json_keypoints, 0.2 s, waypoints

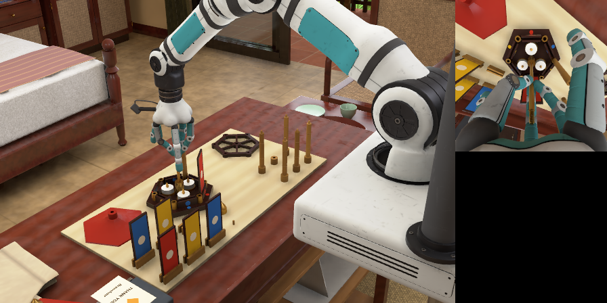R 690 -71 167, 0 0 -100, -41 -91 0, 2, tips 0 -8 146, 89 -29 145, 6 8 146, -5 7 146, -89 -29 145. Base. Camera -240 844 875, 56 -68 -49, -78 -62 -4
{"arm": {"points": [690.7, -71.0, 286.9, 695.0, -60.9, 166.9, 686.0, -80.8, 166.9], "thumb": [0.0, -8.1, 146.4], "index": [89.1, -29.1, 144.7], "middle": [6.0, 7.6, 146.1], "ring": [-5.0, 7.4, 146.0], "little": [-88.9, -28.7, 144.9]}, "base": [0.0, 0.0, 0.000]}

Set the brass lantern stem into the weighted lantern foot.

{"arm": {"points": [691.1, -71.7, 286.6, 703.2, -61.3, 166.6, 679.0, -81.8, 166.6], "thumb": [3.0, 14.9, 129.4], "index": [89.8, -29.0, 144.8], "middle": [-11.2, -9.7, 129.2], "ring": [7.4, -9.3, 131.9]}, "base": [0.0, -0.1, 0.000]}
